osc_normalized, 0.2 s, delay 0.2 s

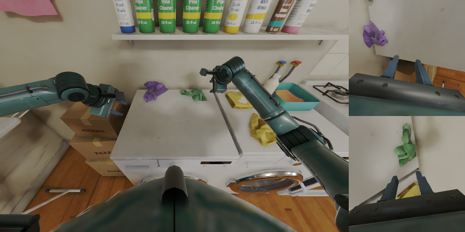R 660 -200 1034, 67 1 -74, 74 0 67, 44. L 494 232 1023, 54 -17 -82, -79 24 -57, 40. Base. Head 0 45. Camera 112 1 1358, 71 0 -71, 0 -100 0

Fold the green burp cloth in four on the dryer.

[0.000, 0.000, 0.000, 0.000, 0.000, 0.000, 0.19, 0.000, 0.000, 0.000, 0.000, 0.000, 0.000, 0.27, 0.005, 0.004, 0.001, 0.000, 0.000]
